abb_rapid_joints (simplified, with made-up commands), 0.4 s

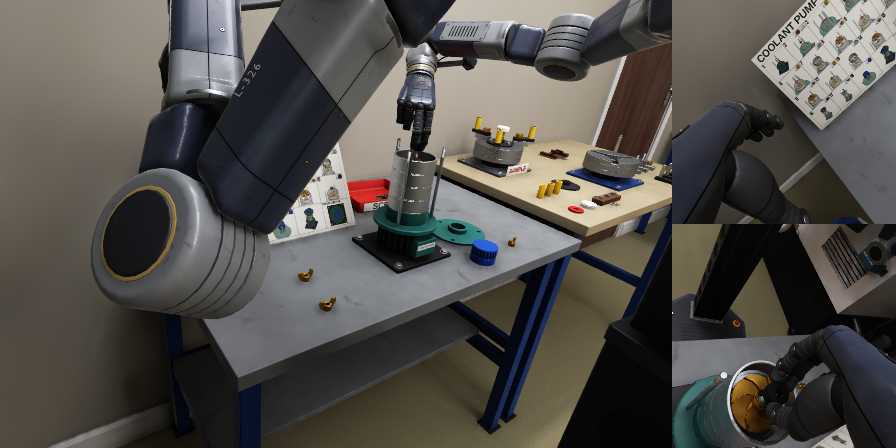R joints 13 73 -70 34 97 -111 -124, 523 -127 263, -4 3 -100, -84 54 5, 17, tips 14 28 124, 24 61 125, 5 60 125, -10 43 56, -22 42 51. L joints 92 41 -67 127 47 -94 8, 383 330 336, 0 0 -100, -100 0 0, 96, tips 15 12 123, 21 -106 124, 4 -106 125, -13 -107 122, -28 -104 102. Torso joints 708. Base. Camera -221 424 491, 81 -40 -43, -41 -91 8
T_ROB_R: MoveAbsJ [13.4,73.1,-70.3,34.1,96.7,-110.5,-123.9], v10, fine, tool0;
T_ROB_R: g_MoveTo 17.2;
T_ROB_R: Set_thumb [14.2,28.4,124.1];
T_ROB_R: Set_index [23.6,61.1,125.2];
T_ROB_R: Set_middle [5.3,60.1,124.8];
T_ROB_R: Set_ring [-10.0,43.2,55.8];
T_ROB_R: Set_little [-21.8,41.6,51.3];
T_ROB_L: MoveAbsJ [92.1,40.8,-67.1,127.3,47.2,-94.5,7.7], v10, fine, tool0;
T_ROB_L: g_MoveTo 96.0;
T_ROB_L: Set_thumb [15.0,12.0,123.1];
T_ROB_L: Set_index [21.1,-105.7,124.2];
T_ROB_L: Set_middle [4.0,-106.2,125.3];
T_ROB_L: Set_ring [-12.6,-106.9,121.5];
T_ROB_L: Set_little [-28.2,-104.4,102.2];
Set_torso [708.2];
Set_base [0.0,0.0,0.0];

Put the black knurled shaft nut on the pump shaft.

T_ROB_R: MoveAbsJ [12.8,72.2,-70.5,32.7,96.0,-109.6,-125.1], v30, fine, tool0;
T_ROB_R: g_MoveTo 2.6;
T_ROB_R: Set_thumb [18.2,53.4,115.1];
T_ROB_R: Set_index [21.6,47.1,120.2];
T_ROB_R: Set_middle [5.3,51.1,120.8];
T_ROB_R: Set_ring [-10.1,43.5,55.5];
T_ROB_R: Set_little [-21.1,40.7,52.1];
Set_base [0.0,-0.1,0.0];
